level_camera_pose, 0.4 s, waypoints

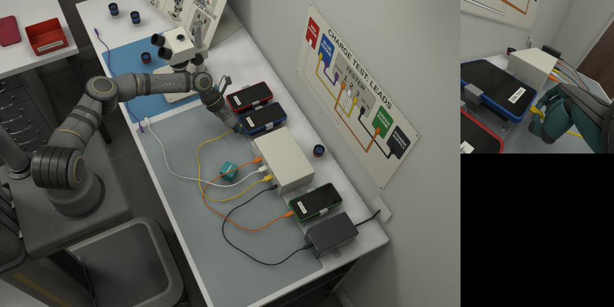R 28 1263 827, 34 93 15, 45 -2 -89, 1, tips 12 31 90, 15 51 93, 5 38 53. Base. Camera 1300, 0 87 50, 100 0 0
R507816457534593515545498411001t500500500i500500500m500500500 B500500500

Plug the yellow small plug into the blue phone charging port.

R508815458534593515546498411000t507526479i507471473
